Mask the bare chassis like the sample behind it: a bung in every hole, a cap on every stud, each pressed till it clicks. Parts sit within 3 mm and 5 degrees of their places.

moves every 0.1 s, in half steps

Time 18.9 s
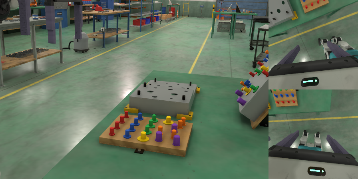C517 R423527434500600500453500411128e374471378 L443540516500600500453500411128e412476584

hold
B500500503
B500500510
B500500520
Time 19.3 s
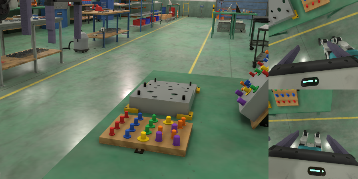C517 R424527436500600500455500411128e376471379 L442540518500600500455500411128e410476585

L500500502 B500500530
B500500540
R500500502 B500500548
B500500555
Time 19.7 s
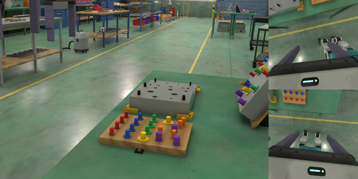C517 R428527447500600500467500405128e387471383 L436540531500600500467500405128e397476593

R501500503 L499500502 B500500562
B500500568
B500500573
B500500576
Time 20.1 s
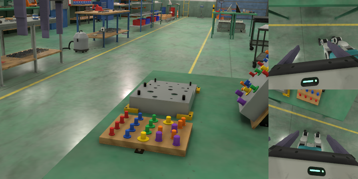C517 R433527467500600500489500401128e405471396 L422540550500600500489500401128e372477602

B500500578
B500500578
B500500578
B500500576
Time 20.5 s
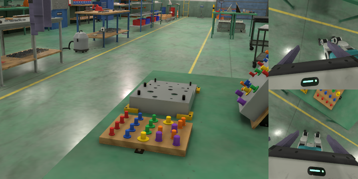C517 R432527490500600500513500401128e423471414 L402540568500600500513500401128e341477606

B500500572
B500500568
B500500563
B500500556
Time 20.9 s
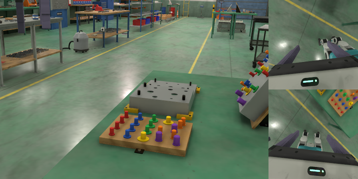C517 R427527509500600500533500406128e434471433 L382540579500600500533500406128e313477604

B500500548
B500500539
L502500499 B500500530
R501500497 B500500521
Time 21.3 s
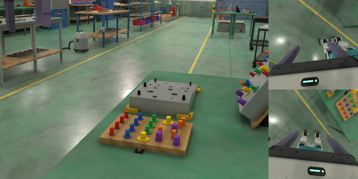C517 R423527518500600500543500410128e439471445 L370540583500600500543500410128e298477599

B500500511
L502500499 B503500500
B511500489
B523500476
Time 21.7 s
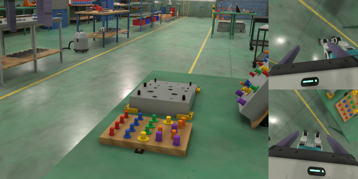C517 R426527518501600500542500409128e441471446 L374539584500600500542500409128e299476600

R507502501 B535499464
L507502501 B546498454
R503502498 B554497447
B559497441
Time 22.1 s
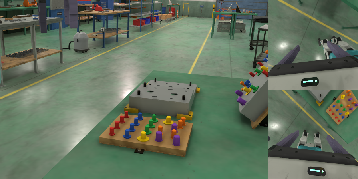C517 R452527513500600500528500404128e454471440 L410540585500600500528500404128e334476611

R502500499 B562497437
B563496436
B561496438
B557497442
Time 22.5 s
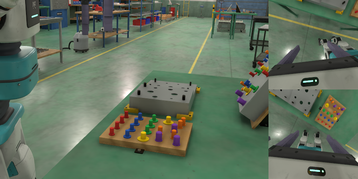C517 R483527500500600500509500400128e471471428 L456540579500600500509500400128e386476620

B550497448
B542498457
B532499468
B520500479
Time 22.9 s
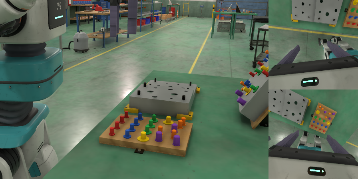C517 R501527489500600500497500400128e481471418 L483540571499600500497500400128e423476619

B508500490
R495498504 L493498502 B501500489
B499500476
R501500498 L501500498 B500500458
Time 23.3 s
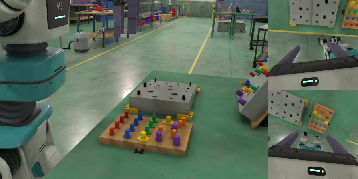C517 R500527484500600500491500400128e479471415 L488540567500600500491500400128e431476618

B501500445
B501500441
R498500499 B500500446
B500500459
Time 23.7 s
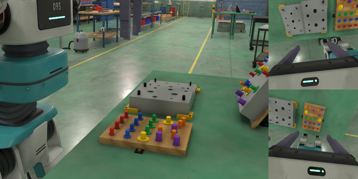C517 R498527468500600500474500403128e465471403 L500540552500600500474500403128e453476612

B500500476
R501500503
L499500502
hold
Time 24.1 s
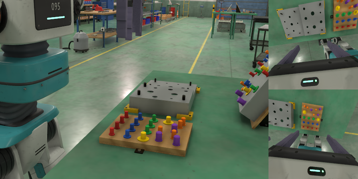C517 R497527466500600500472500404128e461471401 L501539550500600500472500404128e458476610

hold
R500500500
hold
hold
E494504
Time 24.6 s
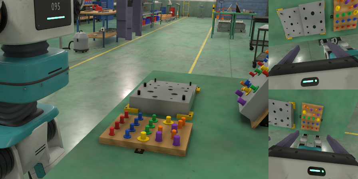C517 R497527466500600500472500404128e461471401 L501539550500600500472500404128e457476611

E477517
E460531
E456535
E469524
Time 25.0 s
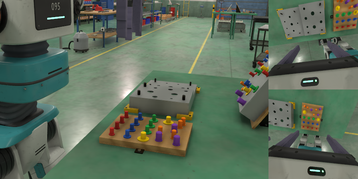C517 R497527466500600500472500404128e461471401 L501539550500600500472500404128e457476611

hold
hold
hold
hold
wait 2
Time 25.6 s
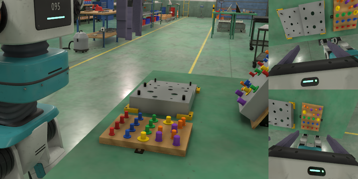C517 R497527466500600500472500404128e461471401 L501539550500600500472500404128e457476611

R486506477 L500500500500500500460
R469514451 L500500500500500500460
R457520430 L498500498500500500460
R450524416
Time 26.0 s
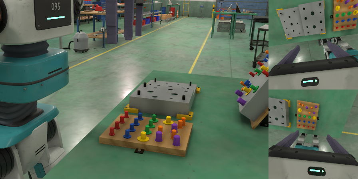C517 R490530454501600500472500404128e456473391 L501540549500600500472500404116e457476611

R446524412e441520417 L500500500500500500460
R446524412e434522421 L500500500500500500460
R444524413 L500500500500500500460
R444526411 L500500500500500500460
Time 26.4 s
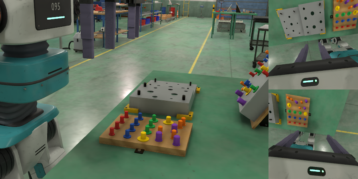C517 R478536435501600500472501404128e442479373 L501540549500600499472499404036e457477611

R446524412 L500500500502500500476
R446524412
R446524412
R446524412e404548458
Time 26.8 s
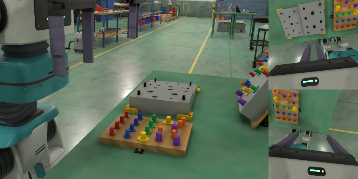C517 R466541415501600501472501404128e423490359 L501540549500600500472500404023e458476610

R448524414e402546468
R449522418
R459518432
R471514451
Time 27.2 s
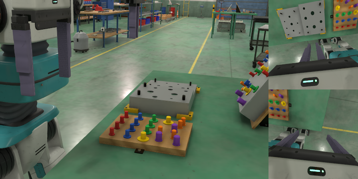C517 R456546399501600501472501404128e402501353 L501540549500600500472500404023e458476610

R485508474
hold
hold
hold
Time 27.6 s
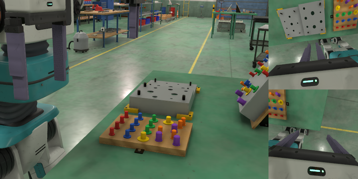C517 R455546397500600500472500404128e399503353 L501540549500600500472500404023e458476610

hold
L502500502498498500500
L501502504496496499500
L503506505494492501500
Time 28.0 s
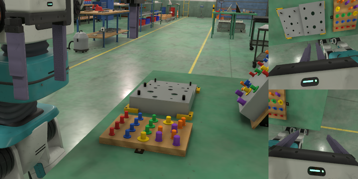C517 R455546397500600500472500404128e399503353 L501540550500600498474498403023e457477611

L505510507492488500500
L505516507489486502500e494538519
L503520505487484504500e494546521
L506524501485480505500e500558522
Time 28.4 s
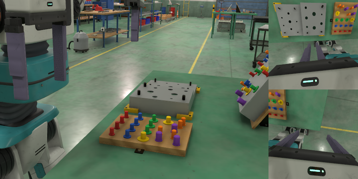C517 R455546397500600500472500404128e399503353 L502544551499599489486489402023e456486616

L505530495482480507500e504568521
L505536485480482508500e509576518
L506538473482486509500e522584511
L504540460482488511500e534586503
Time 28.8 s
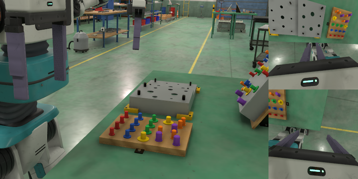C517 R455546397500600500472500404128e399503353 L503552546494596474500473404023e459503619

L502542447483492513500e542588494
L501538433485498511500e557582481
L497536422489502512500e568574465
L495528413492506511500e575560454
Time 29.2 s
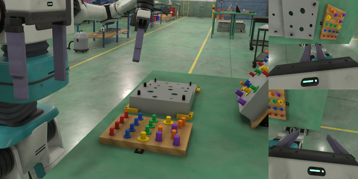C517 R455546397500600500472500404128e399503353 L503560531485592464504464407023e471522615

L490524408496510507500e576546448
L486520409501512504500e581534435
L483516413506516501500e579518430
L480512418511516496500e579500422
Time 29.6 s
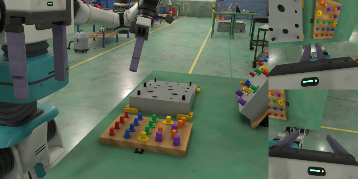C517 R455546397500600500472500404128e399503353 L500564511479593469494467406023e489529601

L480510429514516493500e571486422
L482510439516516489500e562474423
L486510450517514487500e552470425
L488510459517512485500e543468429
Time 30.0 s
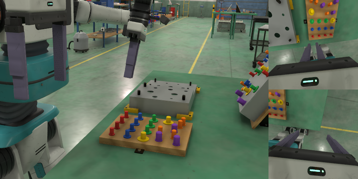C517 R455546397500600500472500404128e399503353 L497567498484597484481481404023e504525583

L492508468516512483500e535460440
L495506476516510483500e528458444
R500498500 L499504485513508486500e518464451
L502504490511506488500e513468466
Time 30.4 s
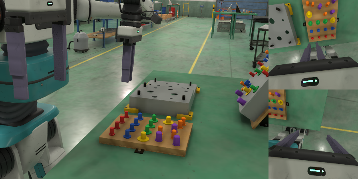C517 R455546397500600500472500404128e399503353 L496568494496600497473496404023e510516570

L501504494508504489500e509480473
L501502496506502493500
hold
L500500500
hold
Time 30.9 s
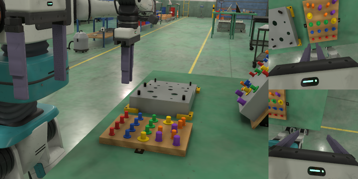C517 R455546397500600500472500404128e399503353 L496568493500600500472500404023e512513565

hold
L500516500
L502536500
L502558502
L500572500e497530505
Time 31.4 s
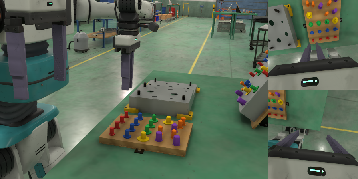C517 R455546397500600500472500404128e399503353 L496576493500600500472500404023e512517566

L500578500
L500578500
L500566500
L500552500
